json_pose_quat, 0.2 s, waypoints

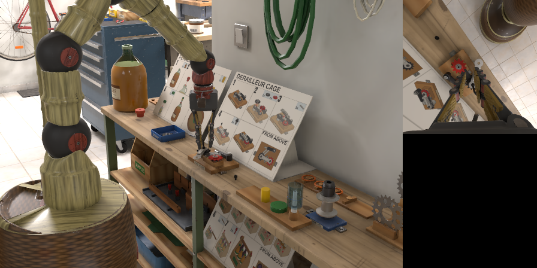R 462 260 94, 3 2 -100, -97 23 -2, 22. Base. Camera 155 -1301 708, 17 92 -35, 98 -19 -1
{"arm": {"position": [0.462, 0.260, 0.094], "rotation": [0.017, -0.619, 0.785, 0.000], "gripper": 0.022}, "base": [0.000, 0.000, 0.000]}

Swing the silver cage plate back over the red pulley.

{"arm": {"position": [0.448, 0.270, 0.090], "rotation": [0.021, -0.533, 0.846, 0.009]}}
